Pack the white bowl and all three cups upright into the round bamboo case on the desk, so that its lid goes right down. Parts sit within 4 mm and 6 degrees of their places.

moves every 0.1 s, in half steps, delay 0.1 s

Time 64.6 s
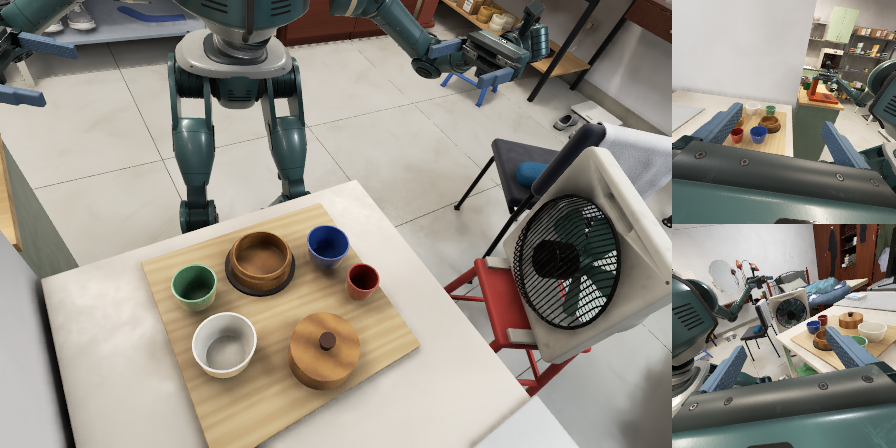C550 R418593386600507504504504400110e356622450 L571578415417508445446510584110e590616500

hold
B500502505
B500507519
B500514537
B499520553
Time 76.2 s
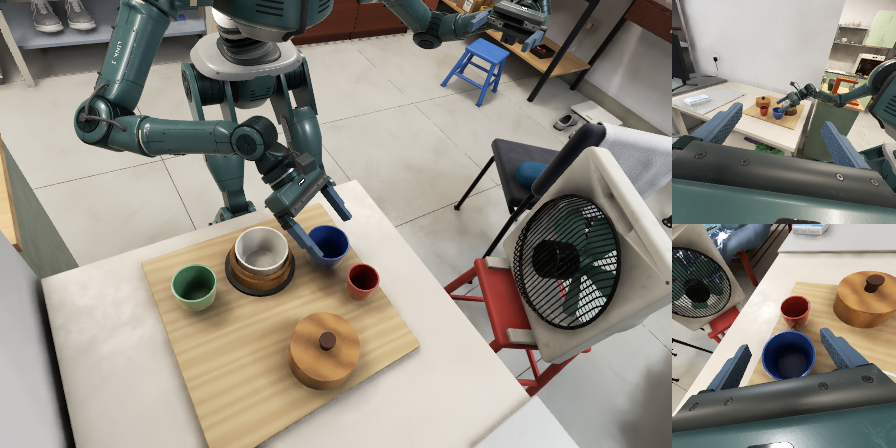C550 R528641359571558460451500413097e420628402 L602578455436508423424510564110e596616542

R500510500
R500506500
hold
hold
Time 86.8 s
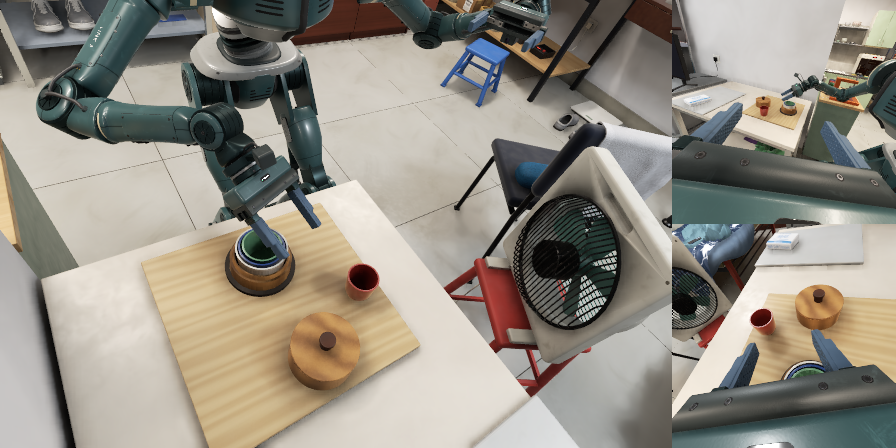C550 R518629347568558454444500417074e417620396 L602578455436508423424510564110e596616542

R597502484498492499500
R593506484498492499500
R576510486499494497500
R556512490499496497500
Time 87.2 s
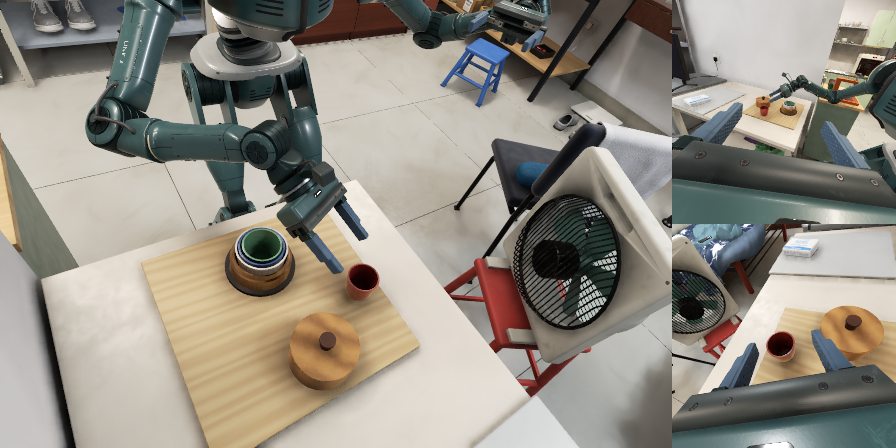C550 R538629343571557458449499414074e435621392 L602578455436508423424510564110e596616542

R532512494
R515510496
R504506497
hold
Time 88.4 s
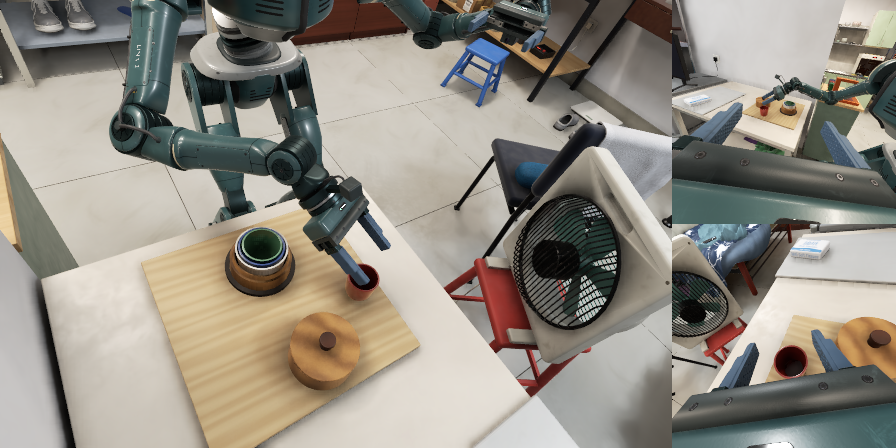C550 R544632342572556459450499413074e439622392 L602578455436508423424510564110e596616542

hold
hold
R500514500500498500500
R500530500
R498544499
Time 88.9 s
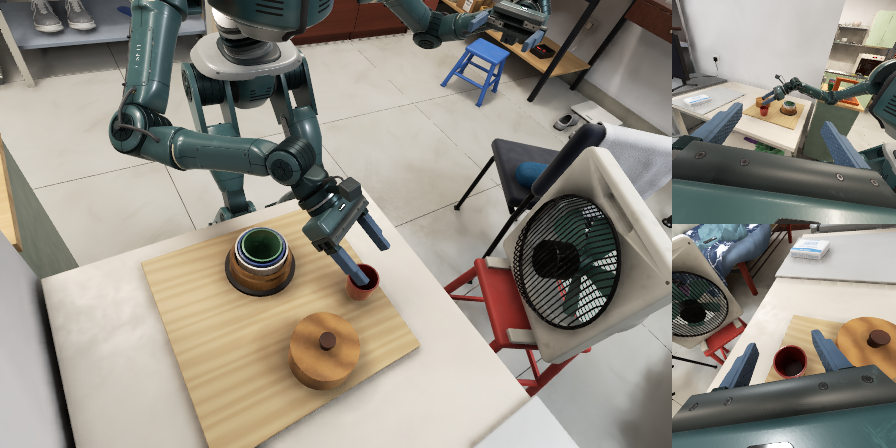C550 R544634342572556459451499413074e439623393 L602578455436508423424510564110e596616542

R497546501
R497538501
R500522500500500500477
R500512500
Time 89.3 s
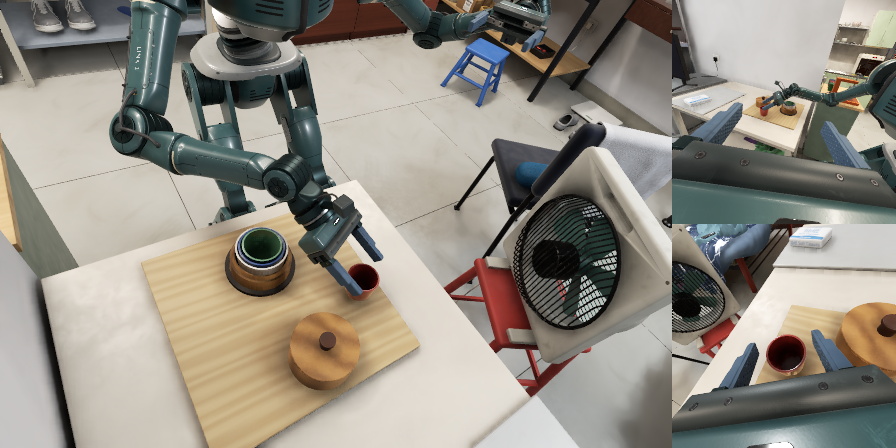C550 R544642342572556459451499413074e438625395 L602578455436508423424510564110e596616542

R500506500
hold
hold
hold
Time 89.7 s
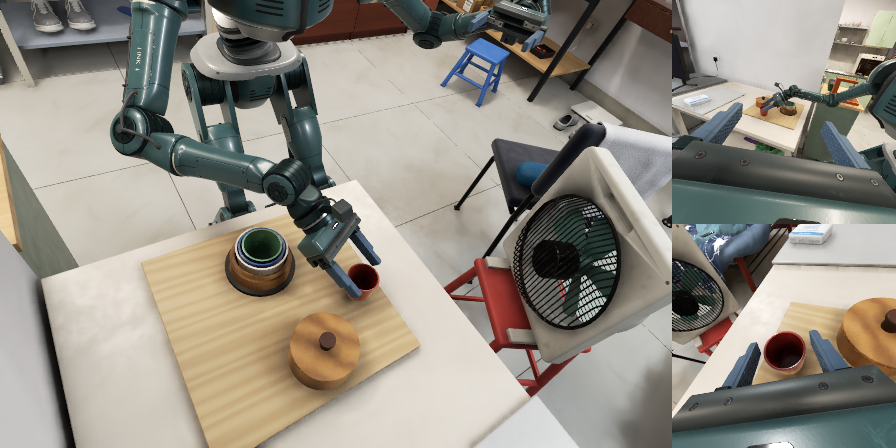C550 R544643342572556459451499413060e438625395 L602578455436508423424510564110e596616542

hold
hold
R500498500500500500493
R500498500500500500504
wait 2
R500482500
R500460500
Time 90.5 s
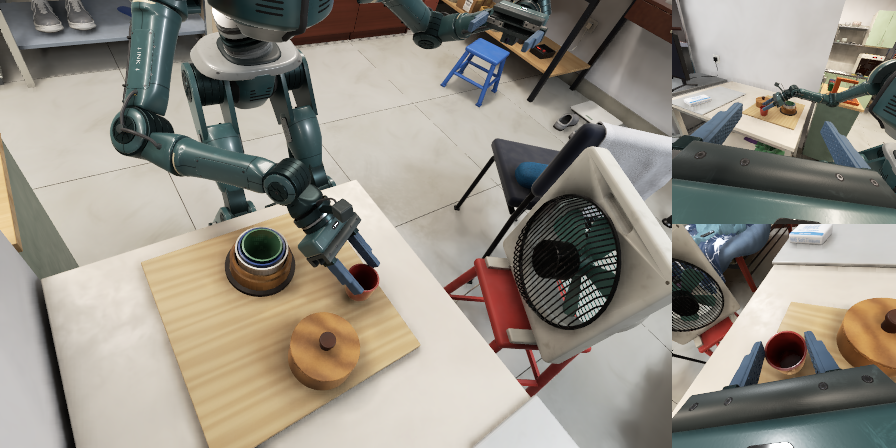C550 R544643342572556459451499413056e438625395 L602578455436508423424510564110e596616542

R498434499
R495416502
R475412505500504500500
R450422511500506500500
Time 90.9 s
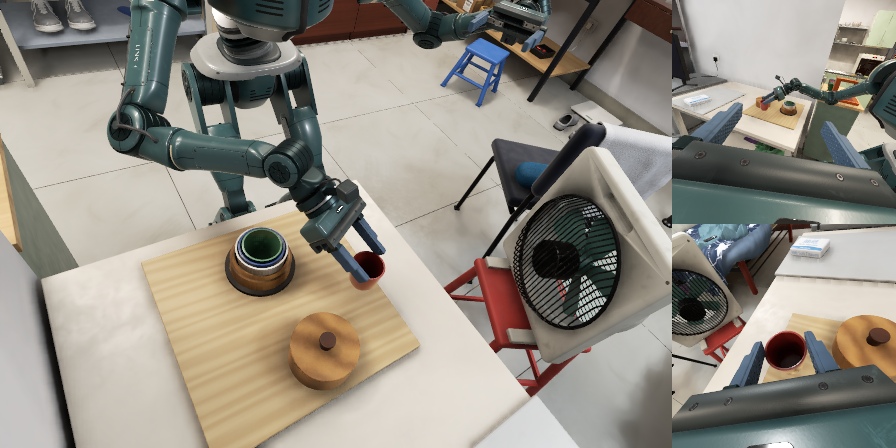C550 R543628342572556459451499413056e437620391 L602578455436508423424510564110e596616542

R421450515500508500500
R406476518500508500500
R399494519501508498500
R397500518501508498500
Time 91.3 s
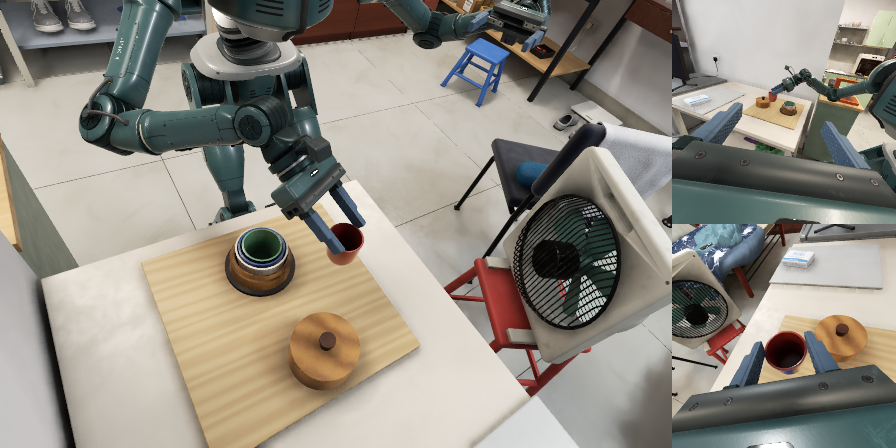C550 R526618345569556455446499416056e421618393 L602578455436508423424510564110e596616542

R395504517502508501500
R399510519502508501500
R418526517e407468539
R441544511500502500500e428474538
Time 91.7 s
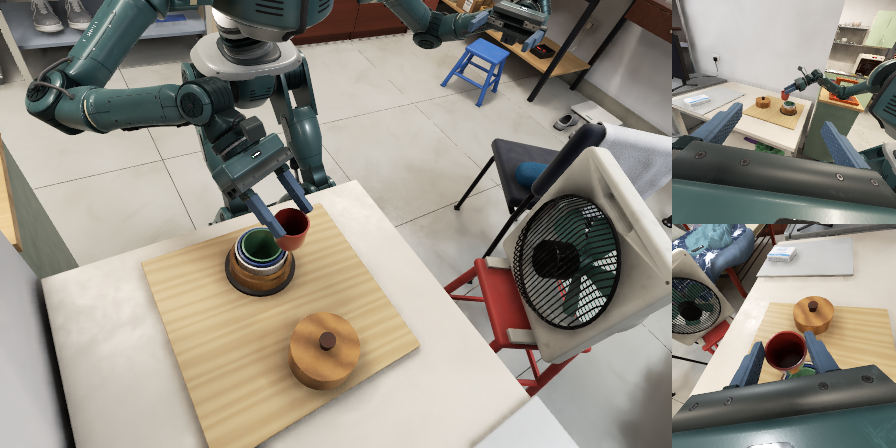C550 R504619349567556451441500419056e399613400 L602578455436508423424510564110e596616542

R467552504500502500500e459492529
R487552503
R497550501
R500542500
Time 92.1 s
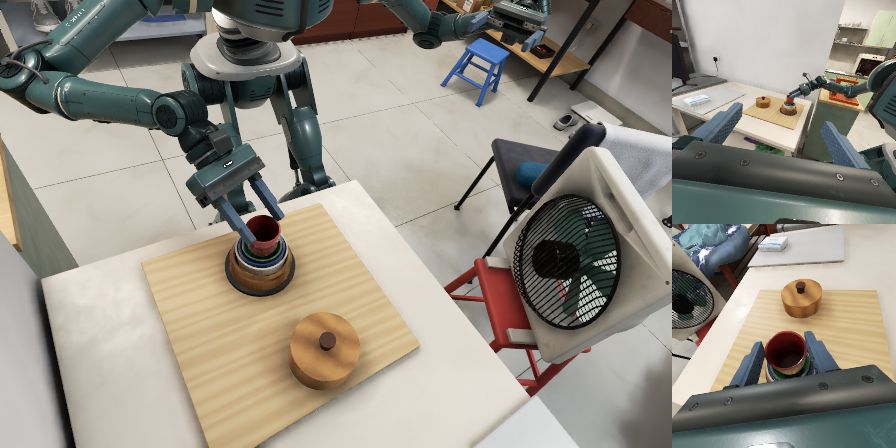C550 R498630351566556450440500420056e394613406 L602578455436508423424510564110e596616542

R500528500
R501514498
hold
R500500500
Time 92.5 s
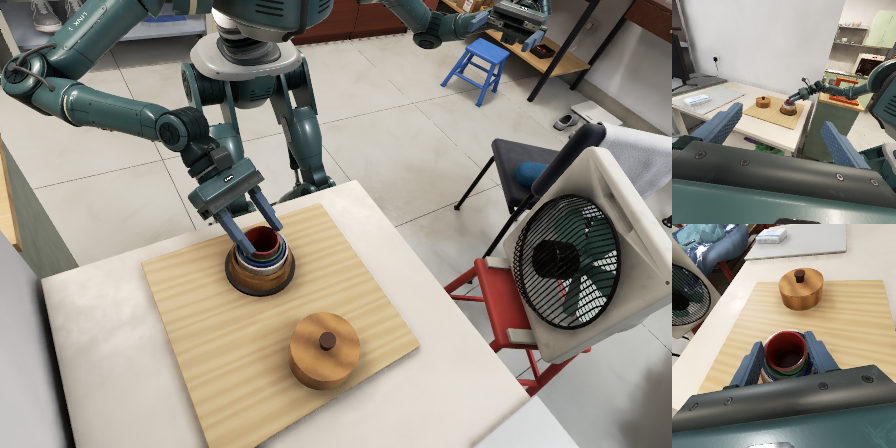C550 R498635350566556450440500420056e394615407 L602578455436508423424510564110e596616542

hold
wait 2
R500506500
R499510502
R499510502
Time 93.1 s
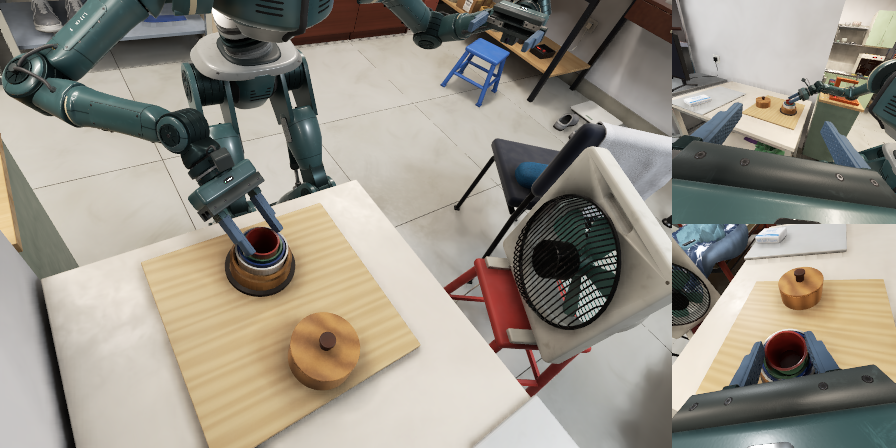C550 R498636351566556450440500420056e394615407 L602578455436508423424510564110e596616542

R500506500500500500510
R500504500500500500507
hold
R500500500
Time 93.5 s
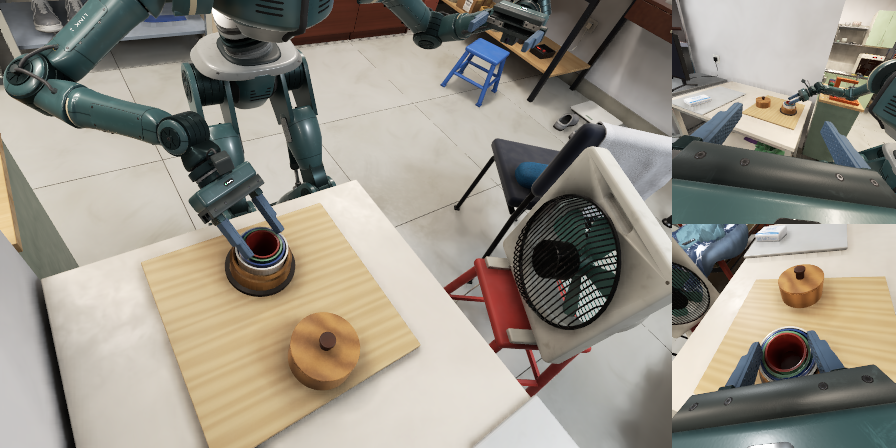C550 R498637351566556450440500420063e394616408 L602578455436508423424510564110e596616542

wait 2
R501482498
R506464492500500500487
R522454469
R543460445
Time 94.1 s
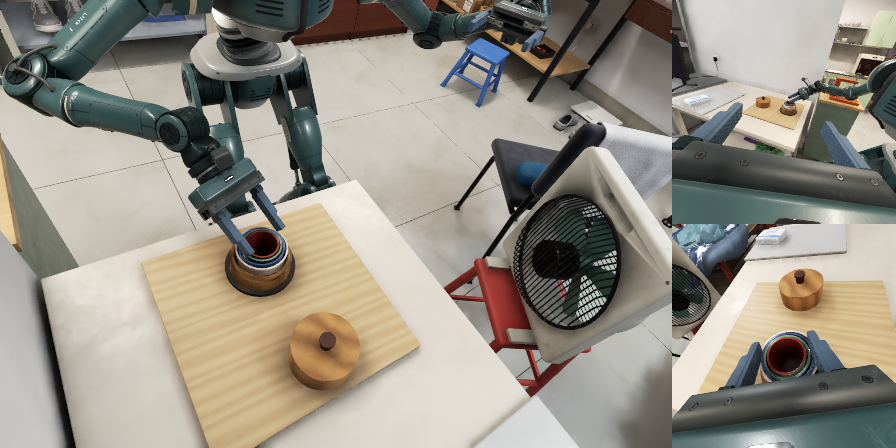C550 R499632349566556450440500420057e397615404 L602578455436508423424510564110e596616542

R556474427
R560488420498500499500
R561494417
R564498416
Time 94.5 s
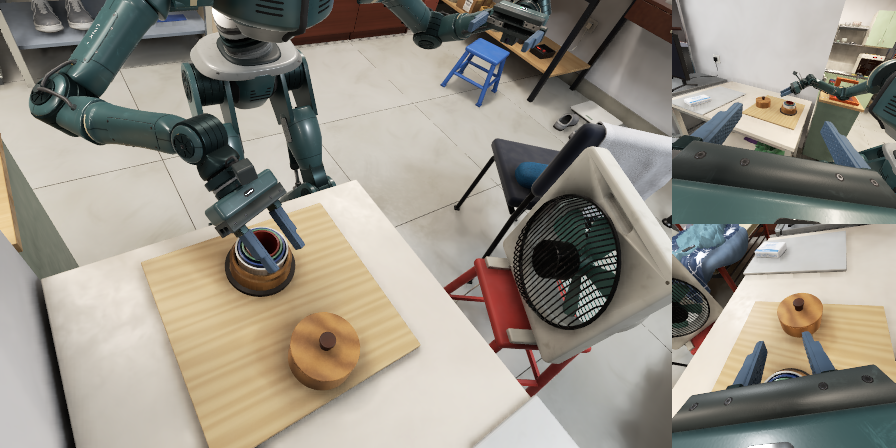C550 R511628333566556450440500420050e414617395 L602578455436508423424510564110e596616542

R564500416
R560502420
R550506431
R538510445
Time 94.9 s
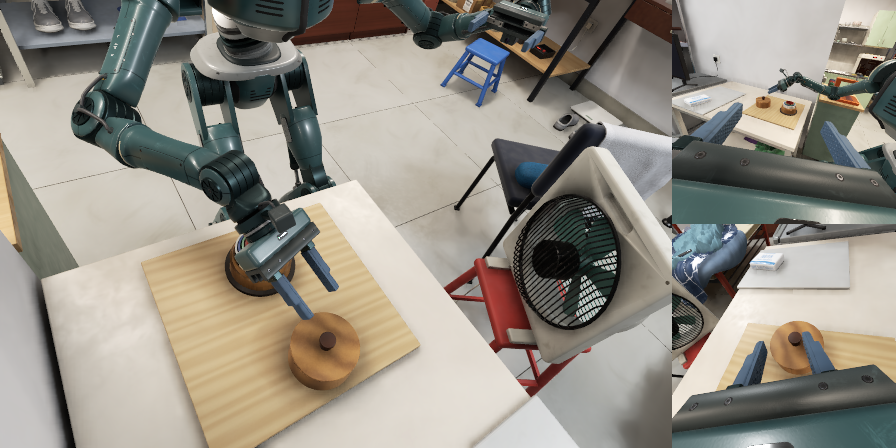C550 R524628316567556451441500420050e433615388 L602578455436508423424510564110e596616542

R520512468498502499500
R508510484
hold
R501502498
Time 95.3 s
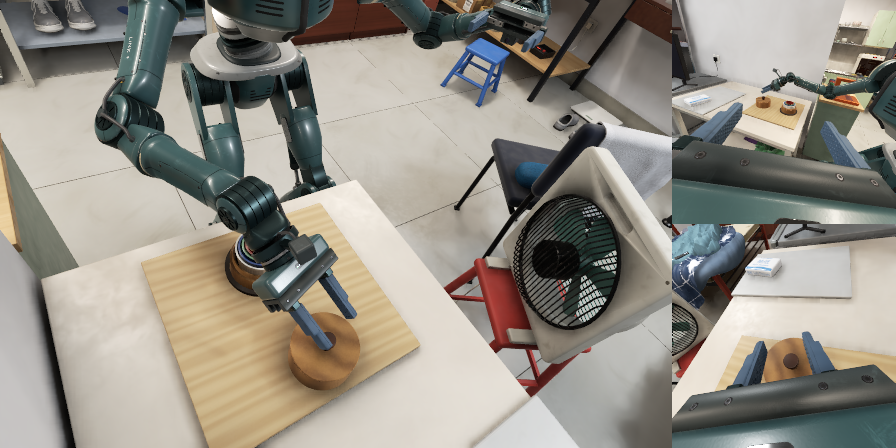C550 R528630310566555450440500420050e438614387 L602578455436508423424510564110e596616542

hold
hold
hold
R500514500
R498530499
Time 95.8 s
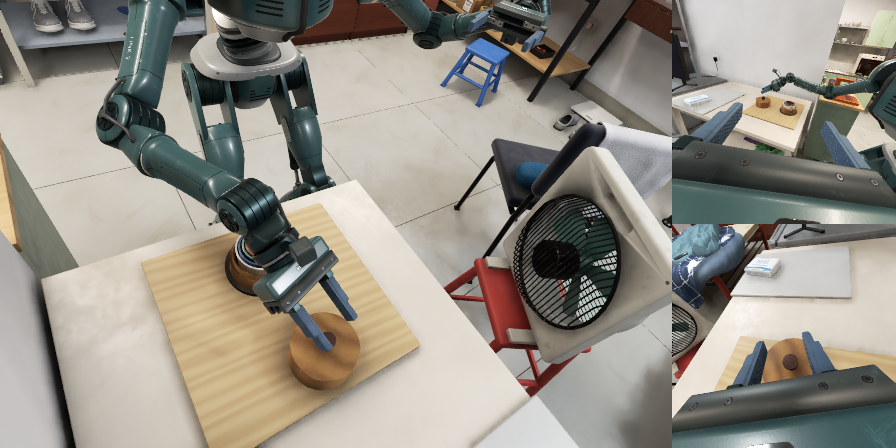C550 R529630310566555450440499420050e438614387 L602578455436508423424510564110e596616542

R497546501
R497550501
R499540502
R500522500500500500470
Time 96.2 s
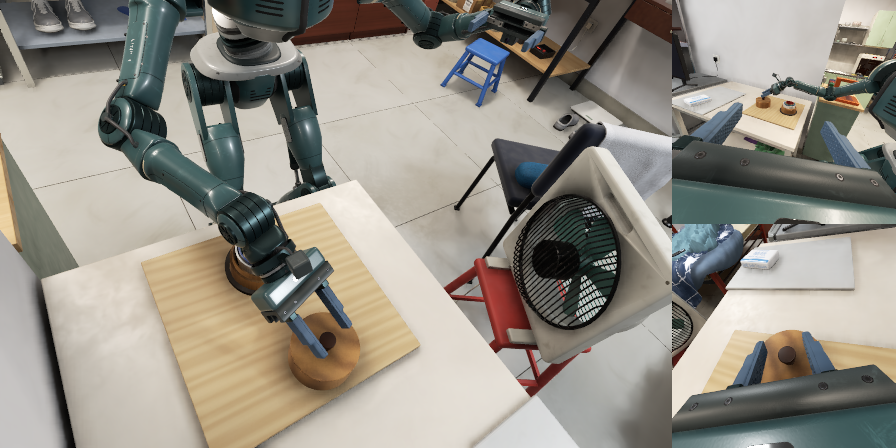C550 R528640310566555450440500420050e438617389 L602578455436508423424510564110e596616542

R500510500
R500504500
R500502500
hold
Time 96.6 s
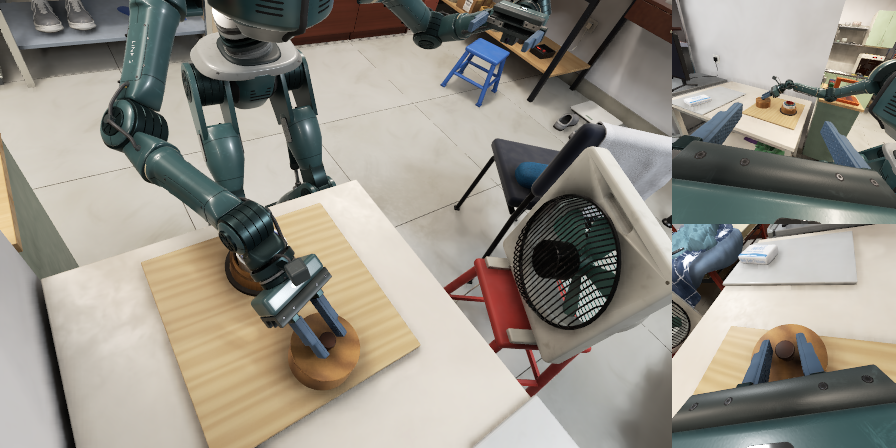C550 R528642310566555450440500420026e438617389 L602578455436508423424510564110e596616542

hold
hold
R500500500500500500493
R500500500500500500504
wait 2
R500482500
R499460502
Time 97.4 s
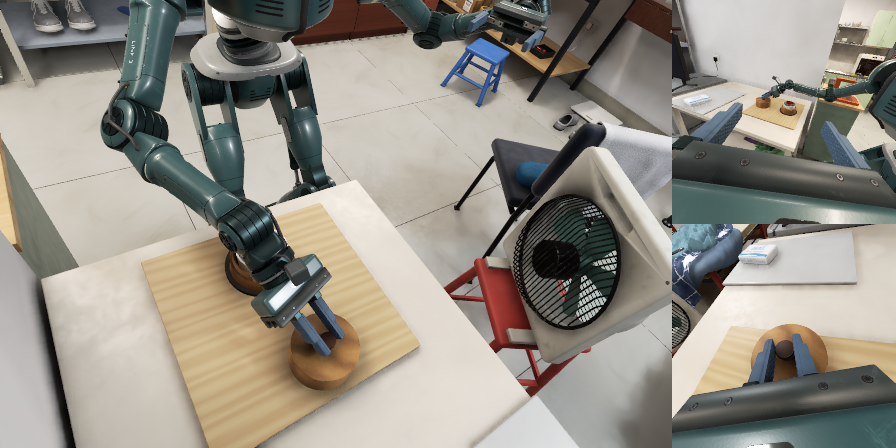C550 R528641310566555450440500420025e438617389 L602578455436508423424510564110e596616542

R496432504
R488418514
R474418534
R462432555
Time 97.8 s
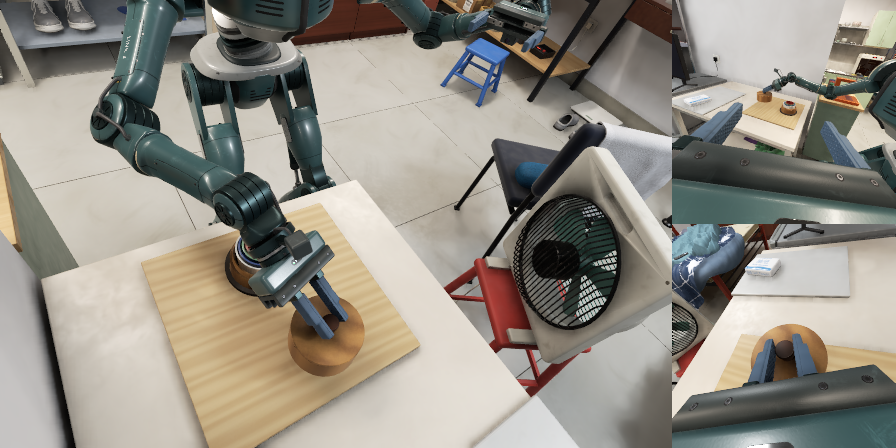C550 R525625314566555449440499420025e433613387 L602578455436508423424510564110e596616542

R450462569
R443484579
R439498583
R438502585
